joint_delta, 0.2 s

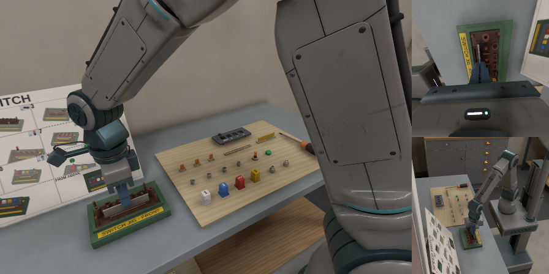R joints -47 19 -10 111 4 50 -55, 422 276 912, 0 0 -100, 100 -1 0, 2. Torso joints 431. Camera 14 280 1270, 77 -41 -49, -49 -87 -4

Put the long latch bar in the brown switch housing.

R502504501503501493498498
